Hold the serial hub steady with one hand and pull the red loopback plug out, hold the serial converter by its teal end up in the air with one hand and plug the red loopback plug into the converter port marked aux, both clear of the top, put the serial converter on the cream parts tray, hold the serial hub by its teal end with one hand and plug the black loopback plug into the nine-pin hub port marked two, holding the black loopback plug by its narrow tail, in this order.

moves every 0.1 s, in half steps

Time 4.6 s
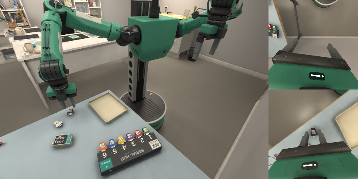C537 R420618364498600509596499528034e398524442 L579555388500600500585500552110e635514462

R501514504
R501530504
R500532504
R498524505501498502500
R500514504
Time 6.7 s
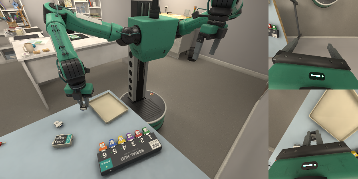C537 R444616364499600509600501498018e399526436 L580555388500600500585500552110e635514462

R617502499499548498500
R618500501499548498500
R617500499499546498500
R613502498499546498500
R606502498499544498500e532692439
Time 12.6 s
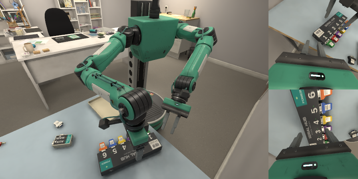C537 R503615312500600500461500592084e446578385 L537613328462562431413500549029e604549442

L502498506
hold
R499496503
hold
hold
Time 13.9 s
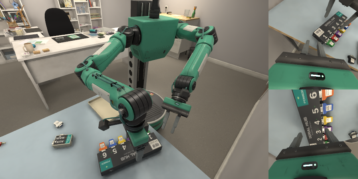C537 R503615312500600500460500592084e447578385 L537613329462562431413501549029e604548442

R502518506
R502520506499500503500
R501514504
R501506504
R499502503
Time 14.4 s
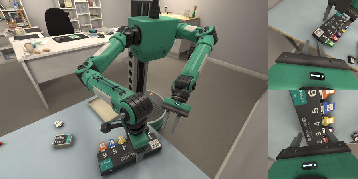C537 R503620312499600500460500592084e446580386 L537613329462562431413501549029e604548442

R499500503
hold
R501498504500498500460
R501496502500498500460
R501496502500500500460
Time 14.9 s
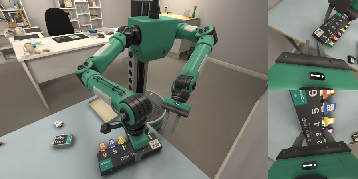C537 R503620312499600500459500591070e446580386 L537613329462562431413501549029e604548442

R501496502500500500490
R501496502500500500490
R501496502500500500490
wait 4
R507496506500510500500 Le506520500
R512496508500520500500
R517496511500524500500
R517496511500524500500 Le504520499
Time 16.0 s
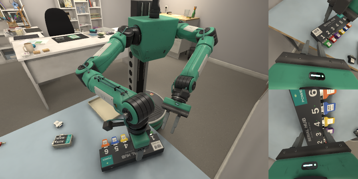C537 R505620313499600500468500595070e447580385 L537613329462562431413501549029e605549442

R517496511500524500500 L501496504499500503500
R517496511500524500500
R517496511500526500500
R517496511500526500500
R517496511502524499500 L500496504
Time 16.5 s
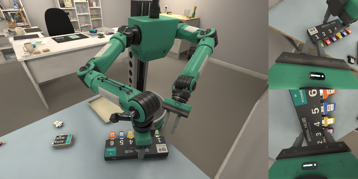C537 R509620315499600500490500600070e449582385 L538613328461561431413500549029e607551442

R517496511502524499500
R517496511500526500500 L501496504
R517496511500526500500
R514496510502524499500
R516496509502524499500
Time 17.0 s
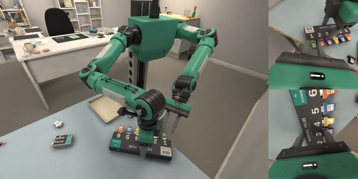C537 R513620317498600500514500599070e451583385 L538613328461561431413500549029e607551442

R517496511499524498500
R517498511499524498500
R515496511501524497500
R517496511502526499500
R515496511502524499500
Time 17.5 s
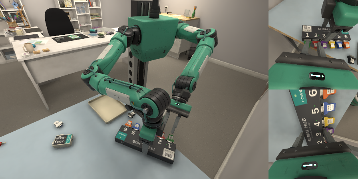C537 R518620319499600501538500592070e453585384 L538613328461561431413500549029e606551442

R514496510499520498500
R511496507499514498500
R508496505502510499500
hold
hold
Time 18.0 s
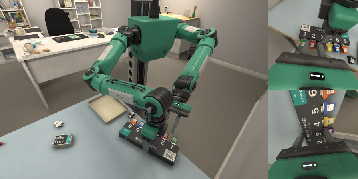C537 R520620321498600501549500587070e455585384 L538613328461561431413500549029e606551442

hold
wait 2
L499512503
L499528503
L499532503
L501524504
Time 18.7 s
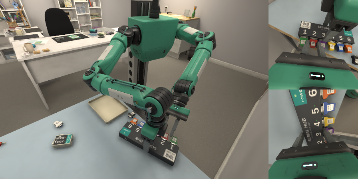C537 R520620321498600501549500587070e455585384 L537618328461561431413500549029e605554442

L500514504
L500508504e500526500
hold
hold
hold
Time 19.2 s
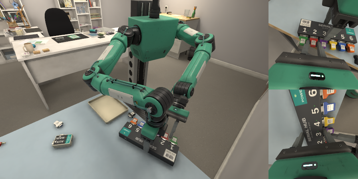C537 R520620321498600501549500587070e455585384 L537620328461561431413500549029e606557441

L500496504500498500472
hold
hold
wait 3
R500498500499502498500 L503496507
R497500499e501494497 L504498511e513514501
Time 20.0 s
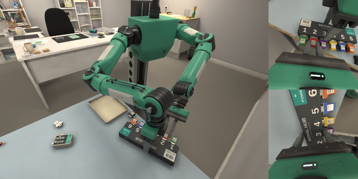C537 R520620321499600501549499587070e455585384 L537620328462561431413500548018e605556441

R497500497500504500500 L506498517e520516503
R496502495498506501500 L510498520e524506506
R497502497 L513498523e520496503
R498500501498502501500 L510498522e517490504
R502498506 L506498515e512500504
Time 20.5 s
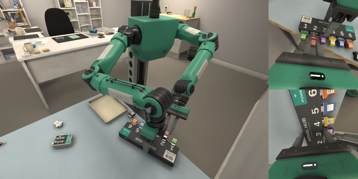C537 R520620320499600500550500586070e454585384 L539620332462561431412500548018e610555442

L504498511e512510504
R502496506 L502498510e510516503
L501496508e507518502
Le505516502
R500496506500498500500
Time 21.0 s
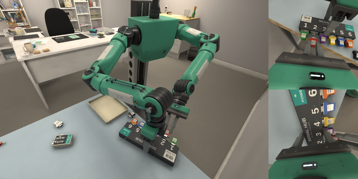C537 R520620320499600501550500587070e454585384 L540620333462561431412500548018e613557443

hold
hold
R501496502500500500514 L494478513498502501500
L486460525498504501500
L463458555500510500500
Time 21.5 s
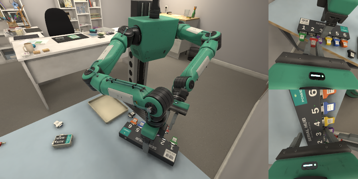C537 R520620320499600501549500587084e454585384 L538615336460561432414500550018e614554443

R500494504 L440466585501516502500e514452508
R499474503 L430466599501518502500
R490452502501498502500 L429466601500520500500
R450456504505488509500e482466498 L433470596500518500500
R405472508508478516478e452454508 L442474584500516500500
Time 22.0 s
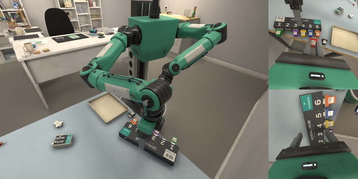C537 R513613321494600503544500590084e452581383 L519607361449561439423500564018e619543445

R375486509508472521500e434450516 L455480562500512500500
R368496507508470521500e432458524 L469488544500508500500
R367498505508468522500 L485492527
R370498506507468523500 L493494515501502502500
R368498507503470525500 L496496508
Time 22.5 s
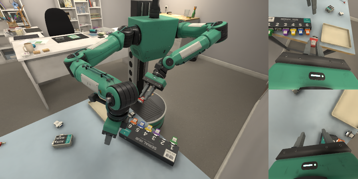C537 R480612322475597505519499598062e434571390 L513604368446561442426499568018e619541446

R367498505501470525500
R368496503501470525500
R373498503501470525500
R386496502500472522500
R404498502498478518500
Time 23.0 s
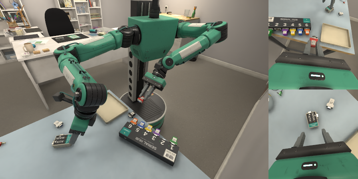C537 R442612322453588495489499599062e418567402 L513604369446561442426499568018e619541446

R441508503498486511500
R475516503498494507500
R492514501499498503500
R499508503
hold
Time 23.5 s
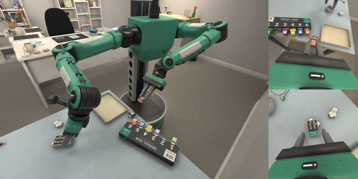C537 R436616322450586492484499599062e414566406 L513604369446561442426499568018e619541446

hold
R501498502
hold
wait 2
R501514502
R501530502
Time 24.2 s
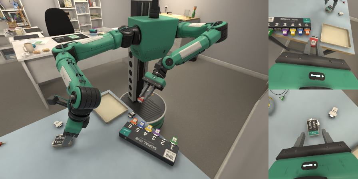C537 R436617322450586492484499599062e414566406 L513604369446560442426499568018e619541446

R501532502
R501524502
R499516503
R499508503
R501502502
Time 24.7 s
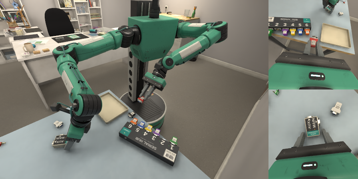C537 R436624322450586492484499599062e414568406 L513604369446561442426499568018e619541446

hold
R501496502500500500460
R501496502500500500460
R501496502500500500460
R501498502500500500460
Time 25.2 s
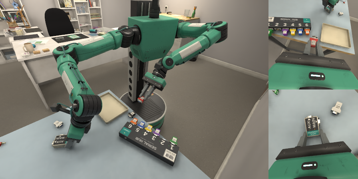C537 R436624322450586493484499599044e414568405 L513604369446561442426499568018e619541446

R499498503500500500490
R501496504500500500490
R501496502500500500490
R501496502
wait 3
R501474504500502500500 L493498494
R505454507500508500500 L485498484501500497500
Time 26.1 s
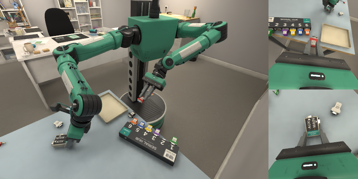C537 R436622322450586493485499599044e414567405 L513604368446561442427499568018e618541446

R518458514500528500500 L484498485
R534472521500548500500e535504468 L488496490
R546482525500560500500 L495496491
R549486528500564500500e540500466 L499498496
R547492529502562499500e539478466 L498498501e489498498
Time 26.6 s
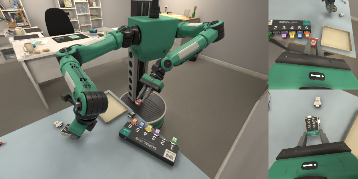C537 R446616327452586515528499596044e422568399 L510605364446562442427499568018e613541445

R544490526502558499500e534460470
R547488527500560500500e531456475 Le493498498
R549488528500562500500e530462478 Le496502500
R550488526500564500500e526474484
R552488525500564500500e522484485
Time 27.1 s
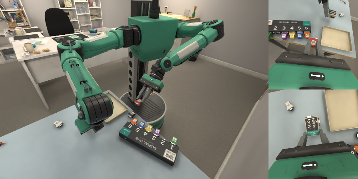C537 R457613333465586537572500569044e428557393 L509604364446561442426499568018e612539445

R552488525502564499500e515494490 L500498504
R552488525502564499500e510500492
R553486523500564500500
R553486523500564500500
R553488523500564500500
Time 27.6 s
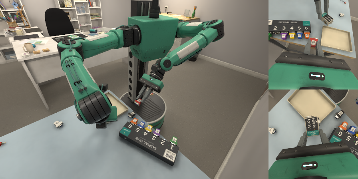C537 R473610339495586551600500510044e428557393 L509604364446562442426499568018e612539445

R553488521500564500500
R552488519499564498500
R554486518499564498500
R549488518502560499500
R544490515502552499500
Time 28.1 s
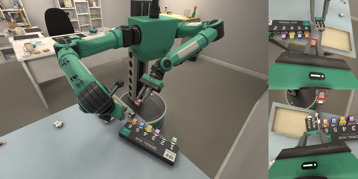C537 R486608343522586546590500457044e422558398 L509604364446562442427499568018e612539445

R534492511499540498500
R522492507497528499500
R513494506500518500500e496494506
R508496505500510500500
hold
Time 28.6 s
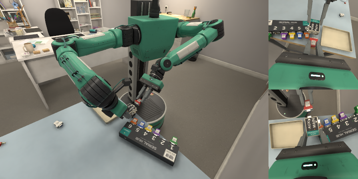C537 R493607345535586537574500432044e418557401 L509604364446562442426499568018e612539444

hold
hold
hold
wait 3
L495498498
L490500491497502499500
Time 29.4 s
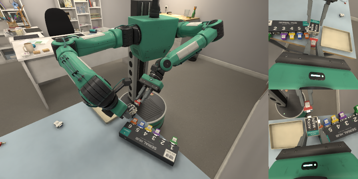C537 R493607345535586537573500432044e418557401 L508604363446561442427500568018e612539444

L488500492
L491498493
L492498495
L492498496
R502496506 L495498498
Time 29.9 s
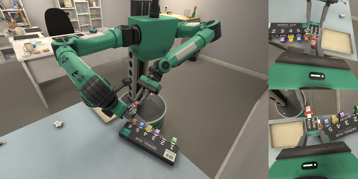C537 R492607345534587537573500432044e418557401 L506605361446562442427500568018e608540443

R505496507 L494496496500500500500
R508496510 L493496494
R511496511 L491496493
R512496515 L488498492
R515496516 L488496490
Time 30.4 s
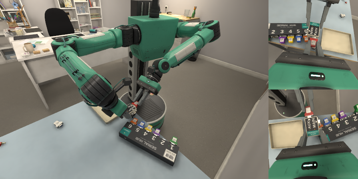C537 R492607345534587535573500432044e418557401 L505605360447563443427500568018e606540443

R515498516 L488496490
R515498518 L488496490
R516498520
R515498518
R512498515 L492496495e492518496
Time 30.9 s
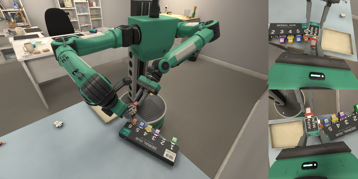C537 R492607345534587535573499431044e418557402 L505605360447563443427500569018e606540443

R508500510 L497496499e503526497
R505500507 L501498504e513524500
R501498502 L505498509e515522499
L505496509e510518498
Le504506500
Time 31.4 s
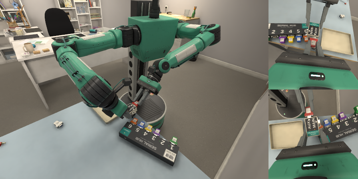C537 R493607345535586537574500432044e418558401 L506605360446561442427500568018e609545443

hold
hold
L501498504500500500516
R498498501
hold
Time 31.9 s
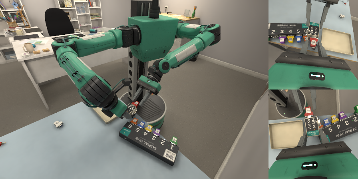C537 R493607345535586537573500432044e418558401 L506605360446561442427500568034e609544443

R501496504
L505494509
L512490515
L520486525
R500498504500498500500 L524484529
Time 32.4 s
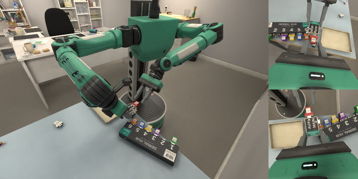C537 R493607345535586537574500432044e418558401 L509603364446561442427500568034e613543444

R493500511500488500500 L518488519
R486504520500474500500 L505498507
R475510531500458500500 L489516498498504501500
R466514541500444500500e506498498 L478532491497506503500
R463516544500438500500e504496499 L470544488497508503500
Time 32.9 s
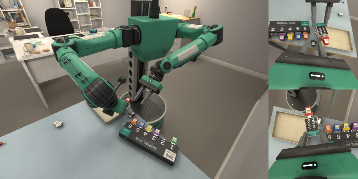C537 R488610351522586546590499457044e418558401 L508606364444560443429500570034e614545444

R462516542500436500500 L467548487496508506500
R460516543499436503500 L474538488496508506500
R462514542499438503500 L483524494e481534494
R465512539500442500500 L491512499498502501500e490536495
R470512533500448500500 L494506502498502501500e497530499
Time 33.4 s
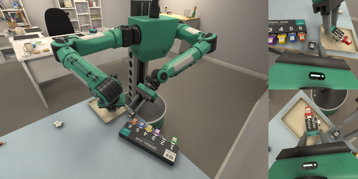C537 R476615362491586549598500520044e417558403 L501615360439557445433500574034e608556442

R477508524500460500500 L498502501e497518499
R485504516500474500500 Le496508500
R491502510500486500500
R494500507501492502500
R500498504
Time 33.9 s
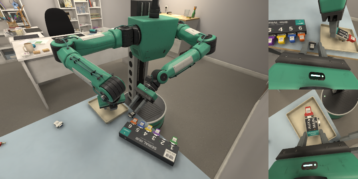C537 R473616365481586547593500538044e415559404 L501616360439557445433500574034e608558442

hold
hold
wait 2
R501512502 L501512504
R501524502 L501526504502500499500
R503526501501502502500 L501528504
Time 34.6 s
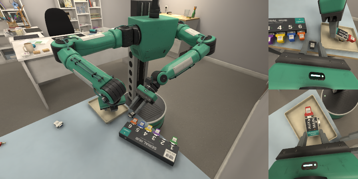C537 R473619365481586547593500538044e416559403 L501618360439557445433500574034e608560442

R501520502 L501522504
R501512502 L501514504
R501504502 L501506504
hold
hold
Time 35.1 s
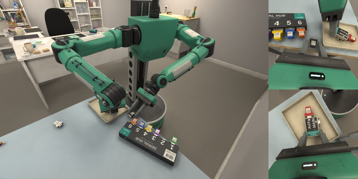C537 R473623365481586547593501537044e416560403 L502623360439558446433499574034e608563442

L500498504500500500466
hold
hold
hold
R501500504498500501514
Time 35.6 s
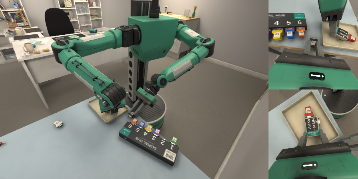C537 R473623365481586547593501537044e416560403 L502623360439558446433499574018e607563442

hold
hold
hold
hold
hold
R501472502 L501478504
